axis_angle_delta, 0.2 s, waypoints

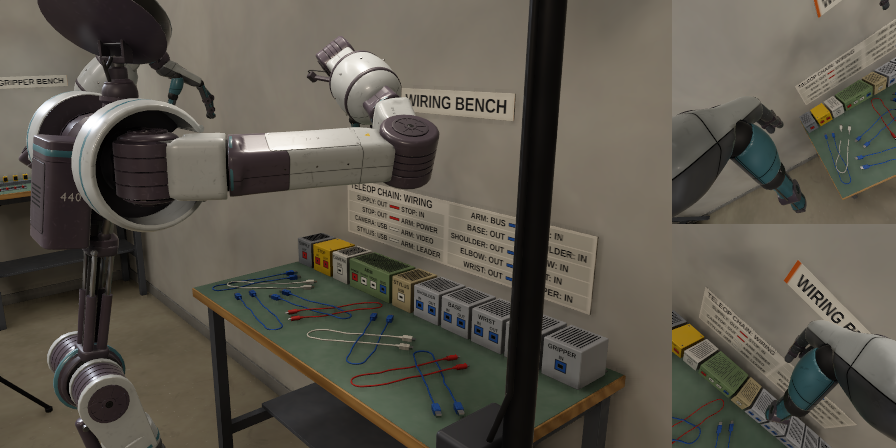R 712 7 512, 9 -8 -99, 98 17 7, 57, tips 22 2 154, 22 105 154, 8 55 93. L 424 534 562, 0 0 -100, -100 0 0, 119, tips 21 14 152, 30 -130 154, 6 -130 154. Base. Camera -370 -1276 739, 58 77 -27, 80 -60 -2

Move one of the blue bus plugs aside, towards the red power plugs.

right position: -0.3 -0.3 -3.7; rotation: -0.21 -0.80 0.56 11.7; gripper: 4.6; thumb: 0.0 0.7 -0.1; index: 0.0 -1.1 0.0; middle: 0.0 0.0 0.0
left position: -0.1 0.0 0.1
base: 0.0 0.0 0.0
